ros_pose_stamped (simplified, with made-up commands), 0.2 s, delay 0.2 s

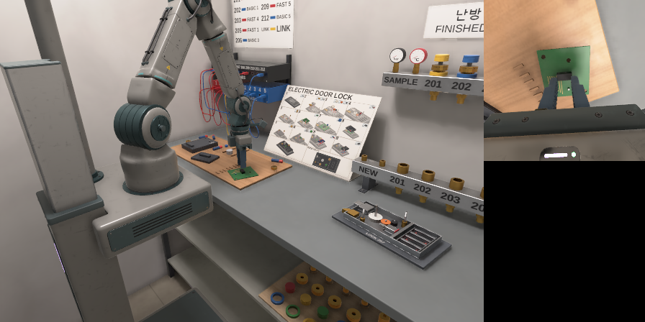R 428 61 51, 0 0 -100, -34 -94 1, 21. Base. Camera -220 -750 511, 57 72 -40, 77 -64 -5
pose: {position: {x: 0.4280, y: 0.0612, z: 0.0507}, orientation: {x: 0.985, y: -0.174, z: -0.001, w: 0.003}}
gripper: {position: 0.0208}
base: {forward: 0.0000, left: 0.0000, turn_left: 0.000}

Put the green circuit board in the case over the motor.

pose: {position: {x: 0.4284, y: 0.0609, z: 0.0506}, orientation: {x: 0.985, y: -0.174, z: 0.000, w: 0.002}}
gripper: {position: 0.0398}
base: {forward: -0.0001, left: 0.0000, turn_left: 0.000}
